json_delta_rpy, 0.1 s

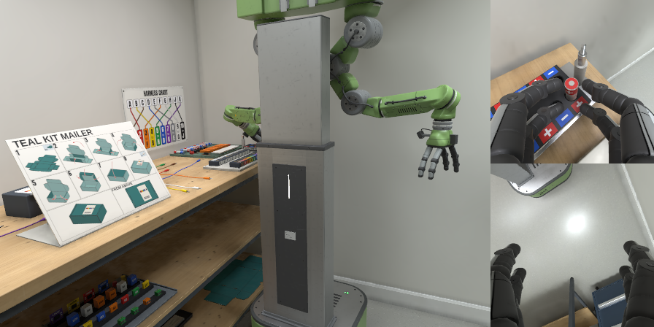R 39 -479 37, 0 0 -100, 89 -46 0, 126, tips 18 -74 147, 18 74 147, -18 74 147, -18 -74 147. L 323 381 63, 65 -39 -65, -52 -85 0, 24, tips 18 19 146, 18 -21 147, -18 -18 146, -18 18 147. Base. Camera -1335 -569 370, 82 54 -22, 54 -84 -5

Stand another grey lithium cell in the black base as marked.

{"left": {"position": {"x": 0.1, "y": 5.4, "z": 10.5}, "rotation": {"roll": 1.1, "pitch": 0.7, "yaw": -0.5}, "thumb": {"thumb_x": 0.0, "thumb_y": 1.1, "thumb_z": 0.1}, "middle": {"middle_x": 0.0, "middle_y": -1.7, "middle_z": 0.0}}}
